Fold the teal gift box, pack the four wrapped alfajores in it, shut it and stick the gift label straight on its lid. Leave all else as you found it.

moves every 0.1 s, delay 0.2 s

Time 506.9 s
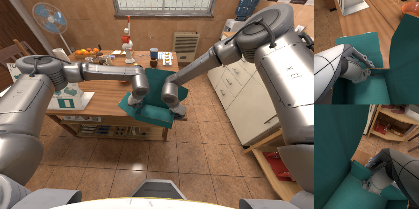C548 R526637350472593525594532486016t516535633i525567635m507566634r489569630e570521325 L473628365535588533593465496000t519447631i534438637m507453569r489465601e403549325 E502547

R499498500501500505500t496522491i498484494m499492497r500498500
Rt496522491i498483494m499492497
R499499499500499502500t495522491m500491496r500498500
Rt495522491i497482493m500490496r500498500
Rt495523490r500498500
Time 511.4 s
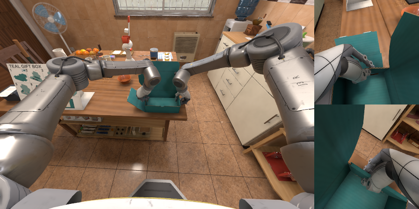C548 R537637381463591517593537507006t517540632i523561634m507563634r489560629e583530324 L481628382527588540592465517000t519446630i535437637m507453569r489465601e420552331 E502547

Ri501500500m501501500
Ri500500499r500501500
Rt500500499i500500499m500501500r500501500
Rt500499500i500501500m500502500r500502500
Rt499494500i500505500m500506500r500507500
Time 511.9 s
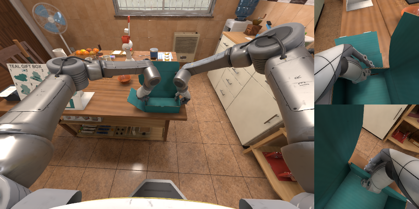C548 R537637381461590518592538508011t517537632i523565634m508565634r489562630e584529324 L481628382527588540592465517000t519446630i535437637m507453569r489465601e420552331 E502547

Rt498490501i501510500m499511500r500513501
Rt498487502i501515501m499512501r500513501
Rt498490502m499509501r500511501
Rt499494501 Lr500502497
Ri501500500 L500504500500500500500r499503494
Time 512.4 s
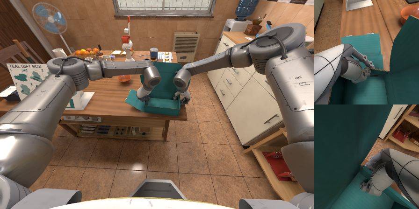C548 R537636381460590517592539508037t514525634i524579635m507578635r489576631e584530324 L482628382527588540592464516000t520445630i534439637m507453569r489464602e420552331 E502547

Lr499504492
L500503500r499503495
Lr500501500
Lr501498504
hold
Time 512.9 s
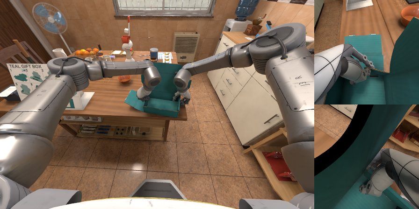C548 R537636381460590518592539508043t514522634i525581636m506580635r489581631e584530324 L482629382527588540592464517000t520445630i534439637m507453569r488468594e420553331 E502547

Lr500497505
Lr500494508
Lr500493509
R500488499e498493499 Lr500493509
R500473499 Lr499493508
R500464499 Lr499493506
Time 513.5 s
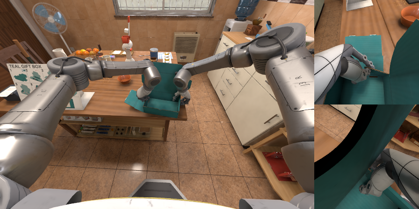C548 R537636381460590518592539508043t514522634i525581636m506580635r489581631e584530324 L482628382527588540592464517000t520444629i534439637m507453569r490466600e420552331 E502547

R499463499
R498467497498500501500 Lr500502495
R497473494497500503500 Lr501502495
R494482488495501506500 Lt503486492
R492490483493502510500 Lr500500501
